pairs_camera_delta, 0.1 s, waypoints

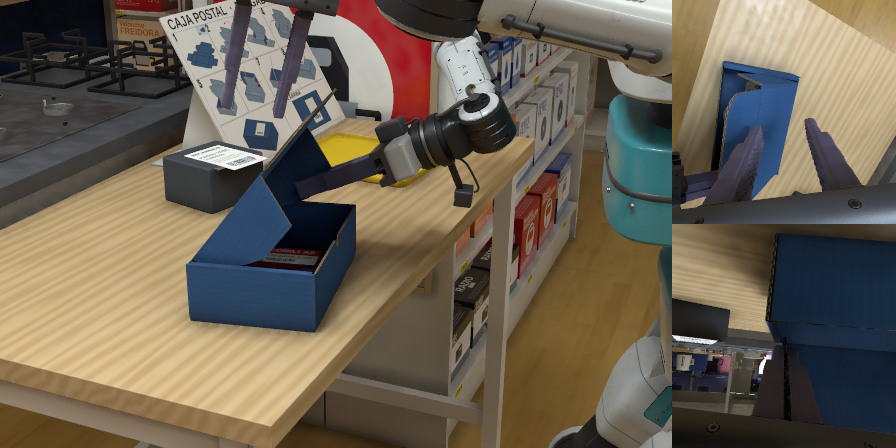R -38 -50 1320, -88 30 36, -27 30 -91, 3. L -93 -141 1108, -24 88 41, -96 -17 -21, 48. Base. Camera 533, -1 -93 -36

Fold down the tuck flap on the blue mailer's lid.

R: position x=+0 y=+0 z=+0 rotation rx=-0.1 ry=+0.3 rz=-0.6 grip=+1 | L: position x=+7 y=-7 z=+21 rotation rx=-1.3 ry=+4.4 rz=+1.6 | base forward=-1 left=+0 turn_left=+0.0
